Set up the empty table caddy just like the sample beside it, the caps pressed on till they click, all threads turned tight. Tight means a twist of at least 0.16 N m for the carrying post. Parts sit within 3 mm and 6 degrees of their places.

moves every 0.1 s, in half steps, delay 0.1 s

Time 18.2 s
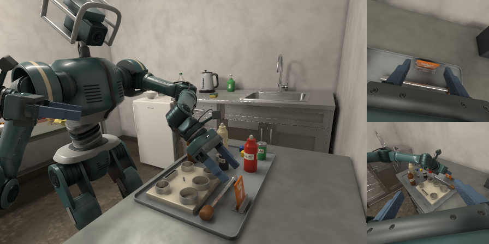C516 R440524373588529538542493409110e370576375 L533574378563567461446501416076e503531474

L500500500
hold
hold
L504508497
L511520493
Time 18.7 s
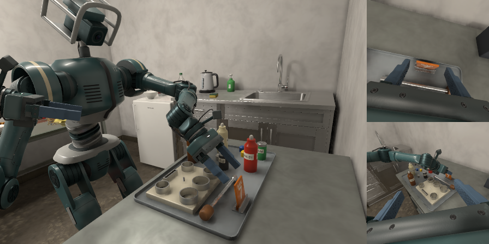C516 R440524373588529538542493409110e370577375 L533574377563567461446501416076e503530474

L520538486
L529550482
L529550482
L522538485e483500480
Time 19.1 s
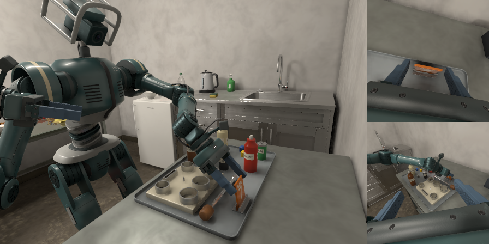C516 R440524373588529538542493409110e370577375 L537582374563567461446501416076e500533471

L511522491e491490489
hold
L500500500
hold
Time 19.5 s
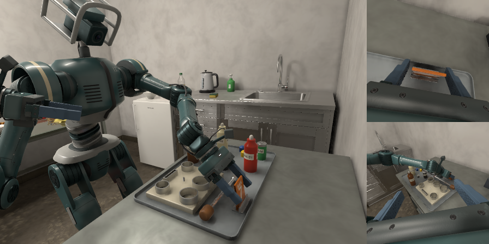C516 R440524373588529538542493409110e370577375 L540586373563567460446501416076e498533468

L500500500500500500497
hold
L500500500500500500497
hold
L500500500500500500497
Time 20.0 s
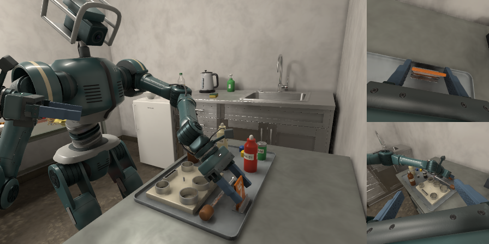C516 R440524373588529538542493409110e370577375 L540586373563567460446501416070e498533468

hold
L500500500500500500497
hold
L500500500500500500497
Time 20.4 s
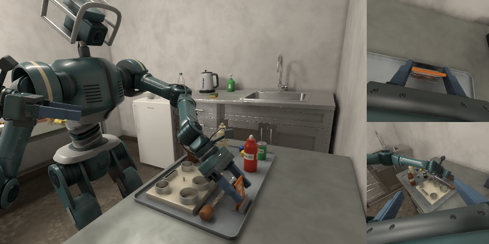C516 R440524373588529538542493409110e370577375 L540586373563567460446501416064e498533468

hold
L500500500500500500497
hold
L500500500500500500497
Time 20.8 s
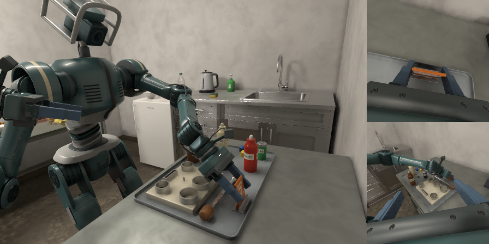C516 R440524373588529538542493409110e370577375 L540586373563567460446501416058e498533468

hold
L500500500500500500497
hold
hold
L500500500500500500497
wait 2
L500488500
L498472502
